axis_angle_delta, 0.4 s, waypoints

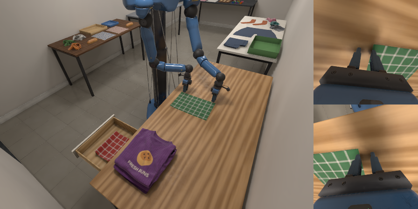R 339 34 821, 6 -11 -99, -48 87 -12, 29. L 585 170 821, 6 -11 -99, 48 -87 12, 30. Base. Camera 1310 -771 1798, -65 33 -68, 48 88 -4

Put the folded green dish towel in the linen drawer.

right position: -0.4 0.8 0.1; rotation: 0.92 0.40 -0.01 2.9
left position: -0.3 0.8 0.1; rotation: 0.92 0.40 0.01 2.9
base: 0.0 0.0 0.0
